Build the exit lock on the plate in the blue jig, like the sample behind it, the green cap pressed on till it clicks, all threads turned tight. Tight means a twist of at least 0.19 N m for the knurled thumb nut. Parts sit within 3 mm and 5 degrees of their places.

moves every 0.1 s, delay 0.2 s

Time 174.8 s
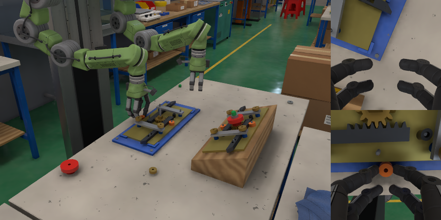C527 R472644522500600500450500413017t518484646i518518646m482511645r482489645e398585544 L534625547500600500515500599036t519526631i518474630m482474630r482526631e478583596

R509476497
R516477495
R517488495
R513500496
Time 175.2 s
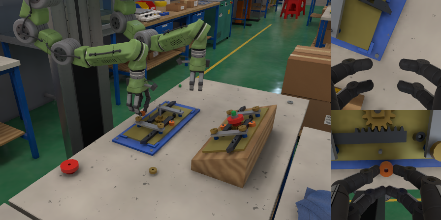C527 R474637521500600500450500413016t518485647i518517646m482506643r482494642e400582543 L534625547500600500515500599036t519526631i518474630m482474630r482526631e478583596

R506503498
R501501500500500500500
hold
hold
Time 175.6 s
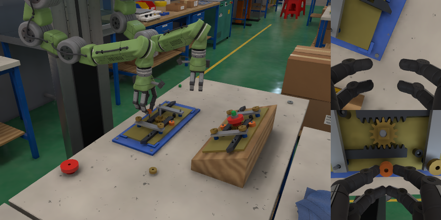C527 R480635519500600500450500413016t518485647i518517646m482506643r482494642e406580542 L535625547500600500515500599036t519526631i518474630m482474630r482526631e478583596

hold
R499501501
R499502502
R499503502
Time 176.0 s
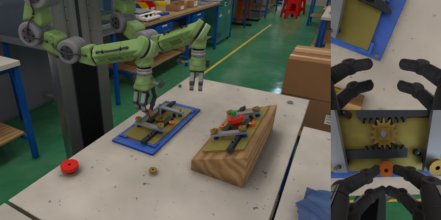C527 R480635519500600500450500413016t518485647i518517646m482506643r482494642e406580541 L534625547500600500515500599036t519526631i518474630m482474630r482526631e478583596

R499502501
R499502500
R499503500
R499504500
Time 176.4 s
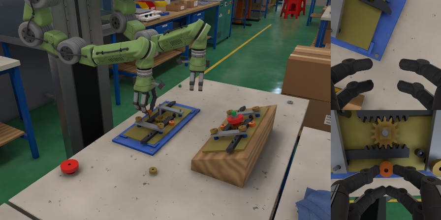C527 R480637520500600500450500413016t518485647i518517646m482506643r482494642e406581542 L534625547500600500515500599036t519526631i518474630m482474630r482526631e478583596

R499504500
R499504501
R499504501
R499504500
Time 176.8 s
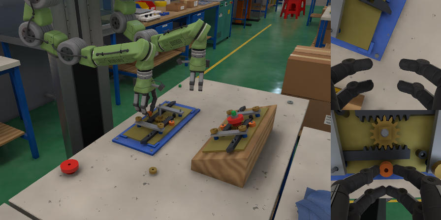C527 R480638520500600500450500413016t518485647i518517646m482506643r482494642e406582542 L534625547500600500515500599036t519526631i518474630m482474630r482526631e478583596

R499504500
R499504500
R499503500t500510496i500485495m500495498r500505498
R499502500t500503499i500495499m500498500r500502500
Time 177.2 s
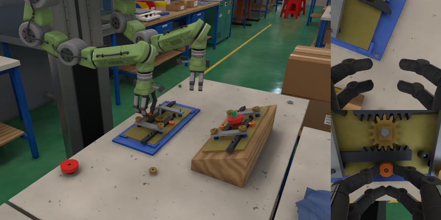C527 R480640520500600500450500413016t518485647i518517646m482506643r482494642e406583542 L534625547500600500515500599036t519526631i518474630m482474630r482526631e478583596

Rt500499500i500501500m500501500r500499500
Rt500499500i500501500m500501500r500499500
R499500501t500498500i500502500m500502500r500498500
Rt500498500i500502500m500502500r500498500
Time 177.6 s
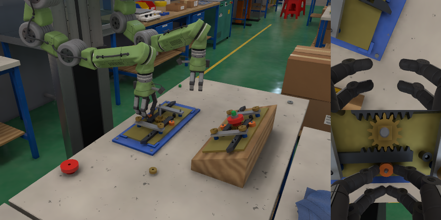C527 R480642520500600500450500413018t519484647i518518647m482506643r482493643e406583542 L534625547500600500515500599036t519526631i518474630m482474630r482526631e478583596

Rt500495500i500505500m500508501r500493501
Rt500494500i500506500m500512502r500489502
Ri500503500m500512503r500488503
Rm500509502r500491502
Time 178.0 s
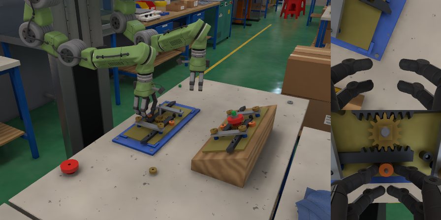C527 R480642520500600500450500413024t518481647i518521647m482509643r482490643e406583542 L534625547500600500515500599036t519526631i518474630m482474630r482526631e478583596

hold
R498492500m500503501r500497501
R498479499500501500500
R493469491500509500500
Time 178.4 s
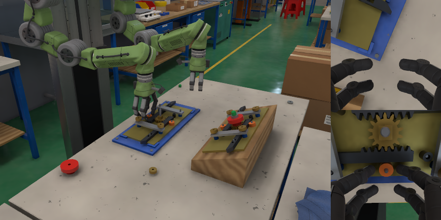C527 R480642520500600500450500413032t518476647i518524647m482521646r482479646e406583542 L534625547500600500515500599036t519526631i518474630m482474630r482526631e478583596

R484465479500523500500
R476471466500537500500t500495500i500505500m500506500r500494500
R470483456500548500500t500490500i500510500m500511500r500489500
R467494451500553501500t500489500i500511500m500512500r500488500
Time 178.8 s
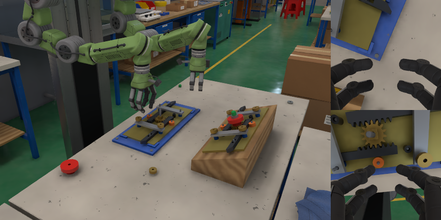C527 R477630516500600500437500423032t518476647i518524647m482523647r482477647e404579541 L534625547500600500515500599036t519526631i518474630m482474630r482526631e478583596

R466500450500554501500
R465503450500554501500
R466504450500554501500
R466505450499555501500
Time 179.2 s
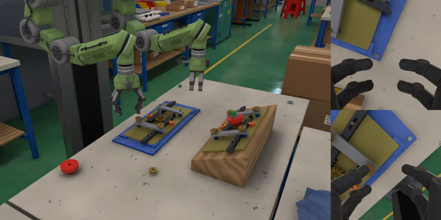C527 R464626495501600500401501487052t518465647i518534647m482534647r482466647e400580537 L534625547500600500515500599036t519526631i518474630m482474630r482526631e478583596

R465506450499555501500
R465506450499554501500
R466506450499554501500
R466506450499554500500
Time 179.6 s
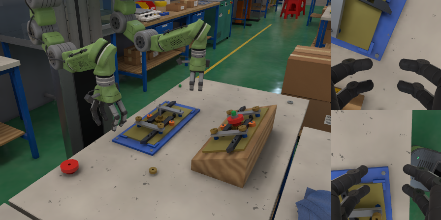C527 R449628474500600501423500563054t518465647i518535647m482535647r482464647e399584530 L534625547500600500515500599036t519526631i518474630m482474630r482526631e478583596

R465505450499554500500
R467505453499552501500
R471506458499546501500
R477510468499535500500
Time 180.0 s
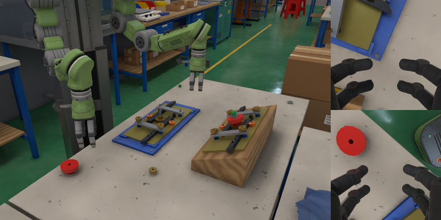C527 R435631452501600501492499600054t518465647i518535647m482536647r482464647e399586518 L534625547500600500515500599036t519526631i518474630m482474630r482526631e478583596

R485513479499523500500
R492512489499513500500
hold
hold
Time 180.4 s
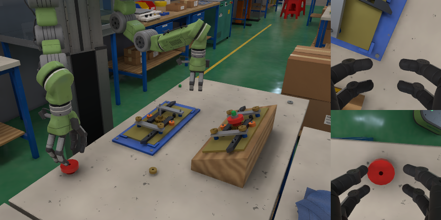C527 R425635437500600501544499590055t518465647i518535647m482536647r482464647e398587508 L534625547500600500515500599036t519526631i518474630m482474630r482526631e478583596

hold
hold
R500505500
R501511500500499500500
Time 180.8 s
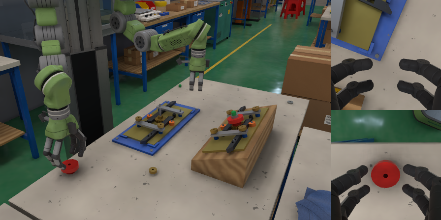C527 R424637436500600500548500588055t518465647i518535647m482536647r482464647e398588508 L534625547500600500515500599036t519526631i518474630m482474630r482526631e478583596

R501512500
R500511500499499500500t500503500i500497500m500497500r500503500
R500508501i500497499
R500505502t500506499i500491499m500491499r500509499
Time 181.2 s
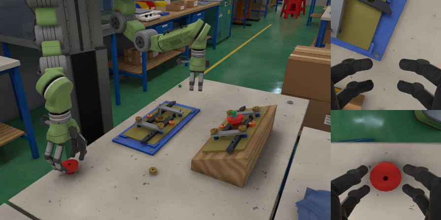C527 R425641436500600500547500588055t518465647i518535647m482536647r482464647e398589507 L534625547500600500515500599036t519526631i518474630m482474630r482526631e478583596

R499501501500500500500t500504500i500496500m500496500r500504500
Rt500505500i500496500m500495500r500505500
Rt500505500i500496500m500496500r500504500
Rt500505500i500495500m500495500r500505500
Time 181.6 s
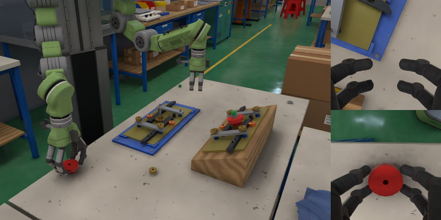C527 R425643436500600500547500588043t518470646i518529646m482529646r482470646e398590508 L534625547500600500515500599036t519526631i518474630m482474630r482526631e478583596

Rt500501500i500499500m500498500r500502500
Rt500506498i500492498m500491498r500508498
Rt500511496i500485495m500484495r500515495
R501498502t500513496i500481494m500481494r500519494
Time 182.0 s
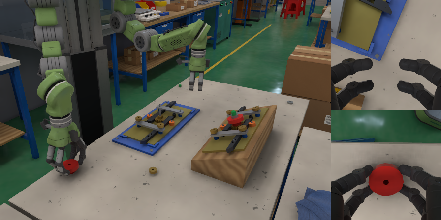C527 R425643436500600500547500588039t518473647i518528647m482528647r482472647e398590508 L534625547500600500515500599036t519526631i518474630m482474630r482526631e478583596

R506490508500498500500
R514482516500495500500i500483495
R525480527500492500500e507494515 Le501501499
R535484538500490500500
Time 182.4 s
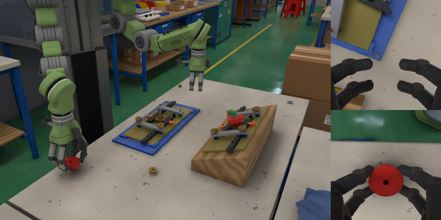C527 R427641438500600500545500589036t519474646i518526646m482527646r482474646e398590509 L534625547500600500515500599036t519526631i518474630m482474630r482526631e478583596

R541486544500488500500
R543488547501487500500
R544487547501486500500e507500509 Le500495500
R544487547501486500500
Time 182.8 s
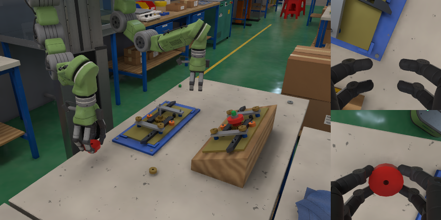C527 R442634454500600499530501595036t519474646i518526646m482527646r482474646e401589517 L534625547500600500515500599036t519526631i518474630m482474630r482526631e478583596

R544487548501486500500
R544488548501486500500
R544487547501487499500
R544487547501487499500
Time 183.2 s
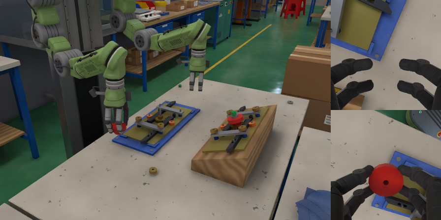C527 R461629475499600499509501600036t519474646i518526646m482527646r482474646e407589525 L534625547500600500515500599036t519526631i518474630m482474630r482526631e477582596

R544487547500486500500
R543487547501486500500
R538490542501488499500
R533494537501490499500
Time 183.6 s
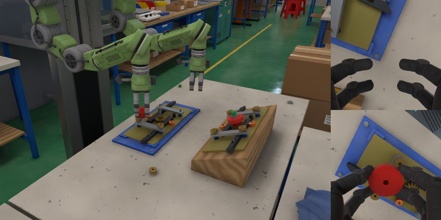C527 R481623495499600499489501599036t519474646i518526646m482527646r482474646e415585530 L534625547500600500515500599036t519526631i518474630m482474630r482526631e477582596

R525500528501492499500
R516504518500495499500
R507503508500498499500
R501500502
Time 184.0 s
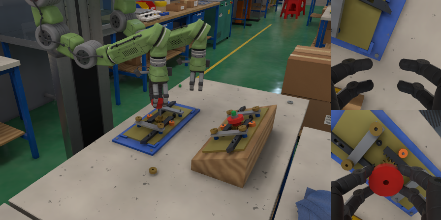C527 R494622510499600499475500597036t519474646i518526646m482527646r482474646e424582534 L534625547500600500515500599036t519526631i518474630m482474630r482526631e477582596

hold
R498500500
hold
R498502500500499500500
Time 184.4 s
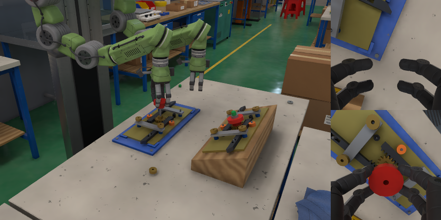C527 R495623511500600500474500597036t519474646i518526646m482527646r482474646e425583534 L534625547500600500515500599036t519526631i518474630m482474630r482526631e477582596

R498504499500498500500
R498505499
R498504500
R499504500
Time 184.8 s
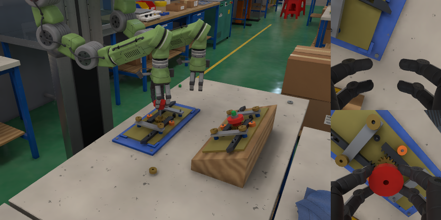C527 R495624511500600500473500596036t519474646i518526646m482527646r482474646e425584534 L534625547500600500515500599036t519526631i518474630m482474630r482526631e477582596

R499505500
R499505500
R499504500
R499503500
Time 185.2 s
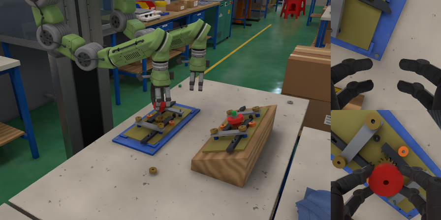C527 R495627511499600500473500596036t519474646i518526646m482527646r482474646e425585534 L534625547500600500515500599036t519526631i518474630m482474630r482526631e477582596

R498504501
R498504501
R499504500
R499503500
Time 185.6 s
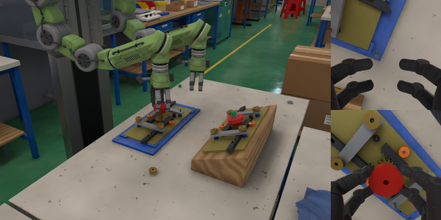C527 R495629511500600500473500596036t519474646i518526646m482527646r482474646e424586535 L534625547500600500515500599036t519526631i518474630m482474630r482526631e477582596

R499504500
R499504500
R499503500
R498504500
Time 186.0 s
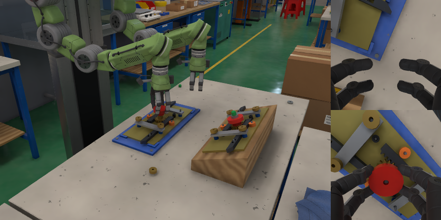C527 R495631511499600500473500596036t519474646i518526646m482527646r482474646e424587535 L534625547500600500515500599036t519526631i518474630m482474630r482526631e477582596

R498504500
R499504500
R499504500
R499506500
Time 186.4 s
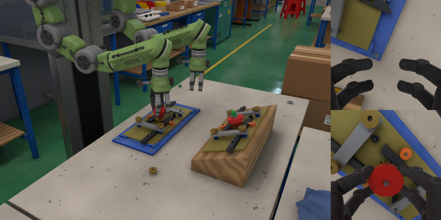C527 R495633511500600500473500596036t519475646i518526646m482527646r482474646e424588535 L534625547500600500515500599036t519526631i518474630m482474630r482526631e477582596

R499499500
hold
hold
hold
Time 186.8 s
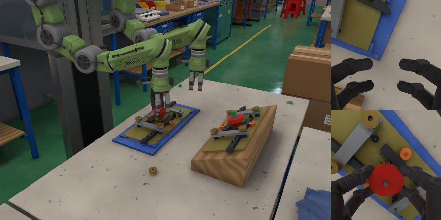C527 R495633511500600500473500596035t519474646i518526646m482526646r482474646e424588535 L534625548500600500515500599036t519526631i518474630m482474630r482526631e478582596

hold
hold
R499499500500499500500
R498498500500496500500
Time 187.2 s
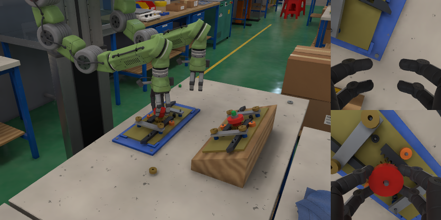C527 R495633511500600500473500596035t519475646i518526646m482526646r482474646e424588535 L534625547500600500515500599036t519526631i518474630m482474630r482526631e477582596

R498498501500493499500
R499498501500488499500
R499498500500485500500
R499499500500485500500
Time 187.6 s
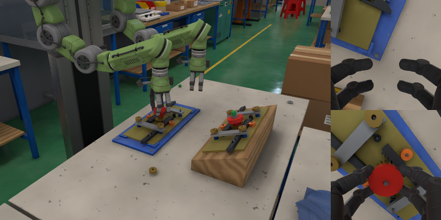C527 R495632511500600500465500594035t519474646i518526646m482526646r482474646e424588535 L534625547500600500515500599036t519526631i518474630m482474630r482526631e478582596

R499500500500485500500
R498500501500484500500
R498501500500488500500
R499502500500494499500
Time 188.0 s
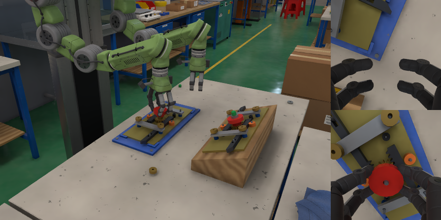C527 R495632511500600500444500583035t519474646i518526646m482526646r482474646e424587535 L534625547500600500515500599036t519526631i518474630m482474630r482526631e477582596

R499502500
R498503501
R499505500
R499507500
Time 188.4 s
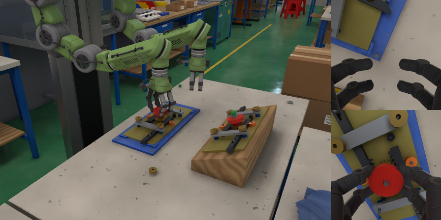C527 R495633511501600500437501578035t519475646i518526646m482526646r482474646e423587535 L534625548500600500515500599036t519526631i518474630m482474630r482526631e477582596

R499499500
hold
R499500500
hold
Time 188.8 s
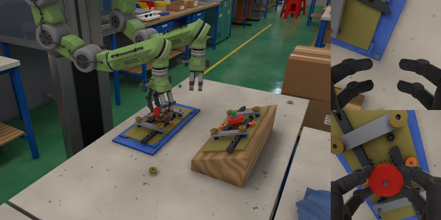C527 R495633511501600500437501578035t519474646i518526646m482526646r482474646e423587535 L534625547500600500515500599036t519526631i518474630m482474630r482526631e478582596

hold
hold
hold
R499498501500498500500
R499498501500494500500
